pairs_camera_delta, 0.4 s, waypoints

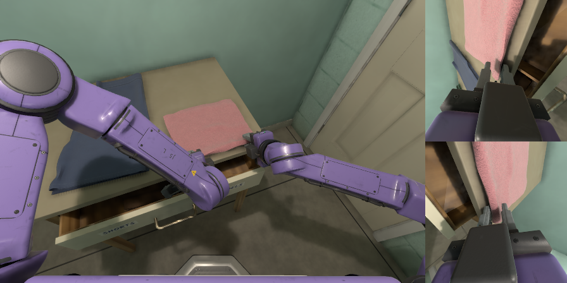R 119 -2 677, -27 -22 94, -23 -93 -28, 26. L -67 54 638, -27 -22 94, 23 93 29, 26. Base. Head 0 55. Camera 1405, 0 -57 -82

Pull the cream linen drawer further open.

R: position x=+2 y=+10 z=-21 rotation rx=+0.2 ry=+1.9 rz=+2.8 grip=+3 | L: position x=+0 y=-5 z=-43 rotation rx=-1.0 ry=+0.3 rz=-0.5 grip=+11
